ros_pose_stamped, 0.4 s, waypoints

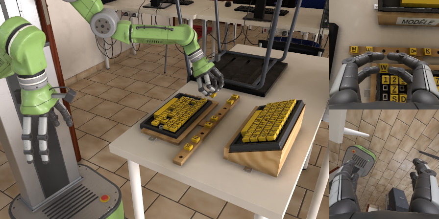R 478 -196 210, 1 2 -100, 57 -82 -1, 126, tips 18 -74 147, 18 74 147, -18 74 147, -18 -74 147. L 536 472 78, 56 8 -82, 15 -99 0, 4, tips 18 13 129, 18 -7 129, -18 -17 131, -18 16 131. Base. Camera 1111 -470 653, -58 64 -51, 75 66 -4
right_pose: {position: {x: 0.4785, y: -0.1964, z: 0.2096}, orientation: {x: -0.954, y: -0.300, z: -0.006, w: 0.006}}
right_gripper: {position: 0.1261}
right_thumb: {thumb_x: 0.0184, thumb_y: -0.0738, thumb_z: 0.1467}
right_index: {index_x: 0.0184, index_y: 0.0737, index_z: 0.1467}
right_middle: {middle_x: -0.0184, middle_y: 0.0737, middle_z: 0.1467}
right_ring: {ring_x: -0.0184, ring_y: -0.0736, ring_z: 0.1467}
left_pose: {position: {x: 0.5359, y: 0.4718, z: 0.0778}, orientation: {x: -0.952, y: -0.070, z: -0.297, w: 0.023}}
left_gripper: {position: 0.0041}
left_thumb: {thumb_x: 0.0184, thumb_y: 0.0128, thumb_z: 0.1294}
left_index: {index_x: 0.0184, index_y: -0.0073, index_z: 0.1287}
left_middle: {middle_x: -0.0184, middle_y: -0.0166, middle_z: 0.1314}
left_ring: {ring_x: -0.0184, ring_y: 0.0158, ring_z: 0.1311}
base: {forward: 0.0000, left: 0.0000, turn_left: 0.000}

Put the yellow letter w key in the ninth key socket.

right_pose: {position: {x: 0.4783, y: -0.1967, z: 0.2100}, orientation: {x: -0.954, y: -0.300, z: -0.006, w: 0.006}}
left_pose: {position: {x: 0.4436, y: 0.4536, z: 0.0759}, orientation: {x: -0.952, y: -0.069, z: -0.297, w: 0.021}}
left_gripper: {position: 0.0000}
left_thumb: {thumb_x: 0.0184, thumb_y: 0.0076, thumb_z: 0.1267}
left_index: {index_x: 0.0184, index_y: -0.0023, index_z: 0.1264}
left_middle: {middle_x: -0.0184, middle_y: -0.0044, middle_z: 0.1253}
left_ring: {ring_x: -0.0184, ring_y: 0.0039, ring_z: 0.1251}
base: {forward: 0.0001, left: 0.0000, turn_left: 0.000}
